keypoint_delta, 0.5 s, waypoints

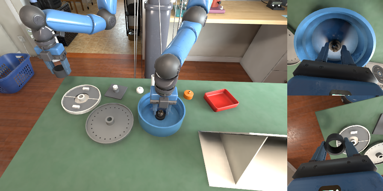R -373 405 529, 0 100 0, 100 0 -5, 58. L 74 481 359, 0 100 0, 100 0 -5, 40. Base. Camera 524, 0 73 68, 100 -1 0

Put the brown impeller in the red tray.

R500500500508500499492500500 L500500500460500501540500497 B500500500
